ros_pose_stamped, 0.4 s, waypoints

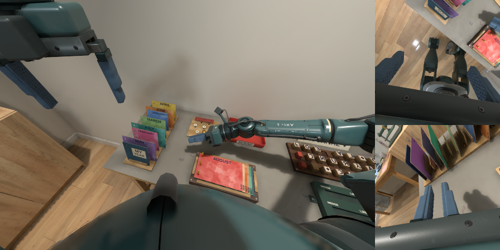R 417 -75 111, 19 89 -41, 77 -40 -50, 15. L 321 145 400, 0 0 -100, 0 -100 0, 110. Base. Head -8 47. Camera 109 -11 528, 68 -10 -73, -14 -99 0
right_pose: {position: {x: 0.4172, y: -0.0746, z: 0.1107}, orientation: {x: -0.778, y: -0.318, z: -0.306, w: 0.447}}
right_gripper: {position: 0.0150}
left_pose: {position: {x: 0.3213, y: 0.1448, z: 0.3996}, orientation: {x: 1.000, y: 0.001, z: 0.000, w: 0.001}}
left_gripper: {position: 0.1100}
base: {forward: 0.0000, left: 0.0000, turn_left: 0.000}
head: {pan: -0.140, tilt: 0.813}

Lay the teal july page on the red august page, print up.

right_pose: {position: {x: 0.4679, y: 0.0161, z: 0.1064}, orientation: {x: -0.734, y: -0.406, z: -0.399, w: 0.370}}
base: {forward: 0.0000, left: 0.0001, turn_left: 0.000}
